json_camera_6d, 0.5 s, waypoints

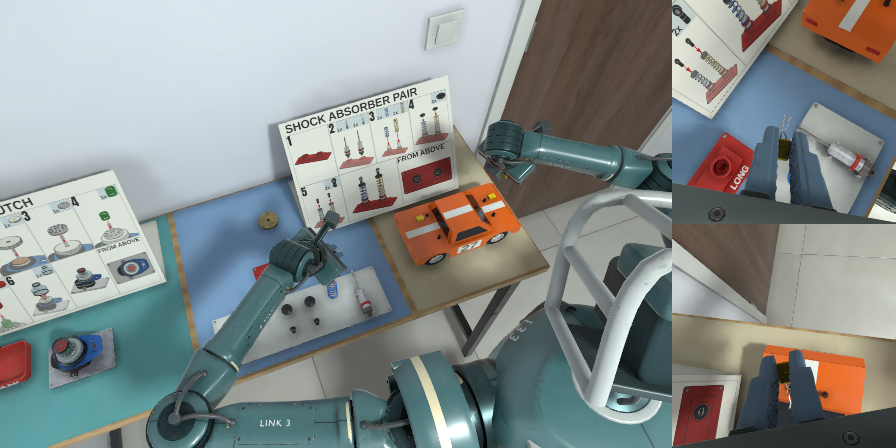R 388 -120 1057, 38 16 91, 64 67 -38, 11. L -3 62 996, 35 0 94, 66 71 -24, 11. Base. Camera 1832, -5 -53 -85
{"right": {"position": [0.388, -0.120, 1.057], "rotation": [0.670, -0.728, -0.148, 0.640, 0.667, -0.382], "gripper": 0.011}, "left": {"position": [-0.003, 0.062, 0.996], "rotation": [0.666, -0.702, -0.251, 0.659, 0.712, -0.242], "gripper": 0.011}, "base": [0.000, 0.000, 0.000]}

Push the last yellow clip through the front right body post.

{"right": {"position": [0.402, -0.051, 1.077], "rotation": [0.793, -0.538, -0.284, 0.346, 0.783, -0.516], "gripper": 0.000}, "left": {"position": [0.139, 0.022, 1.021], "rotation": [0.735, -0.579, -0.352, 0.399, 0.790, -0.466], "gripper": 0.000}, "base": [0.000, 0.000, 0.000]}
